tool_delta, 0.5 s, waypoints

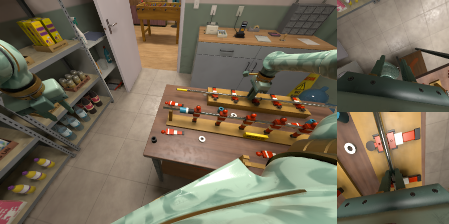R 482 455 492, 1 100 0, 19 0 98, 13. L -375 308 247, -13 98 15, 74 0 67, 42. Base. Head -23 50. Camera 521, 0 77 64, 100 0 0

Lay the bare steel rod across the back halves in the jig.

R500500508500500500487 L500500500500500500501 B500500500
